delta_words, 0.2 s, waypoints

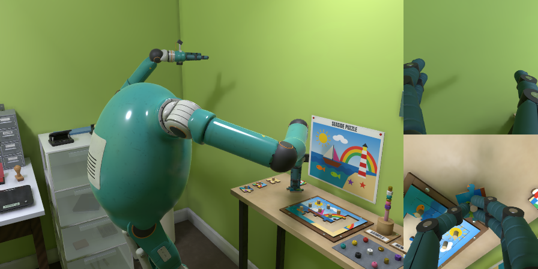R 355 589 1244, 0 100 0, 29 0 96, 2, tips 0 -9 146, 12 9 147, -12 10 147. L -2 117 1793, 97 7 25, 26 -2 -97, 126, tips 0 75 145, 12 -74 147, -12 -74 147. Base. Camera 650, -1 28 96, 100 3 0

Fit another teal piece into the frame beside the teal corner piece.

R right 5 near 46 cw 17 close 2t500501499i500499499m500499499 L right 0 tipaway 0 B500500500
